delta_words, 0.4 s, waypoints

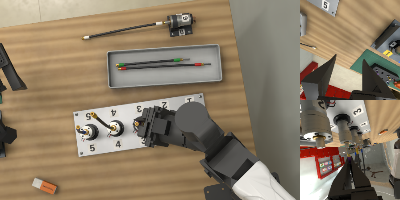R -26 710 18, -87 46 20, -24 -1 -97, 7. L -319 693 83, 2 98 20, -91 10 -41, 75. Camera 1642, 0 99 10, 100 0 0

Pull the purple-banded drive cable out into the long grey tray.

R up 49 near 1 tipaway 2 tipleft 2 close 7 L right 0 tipaway 0
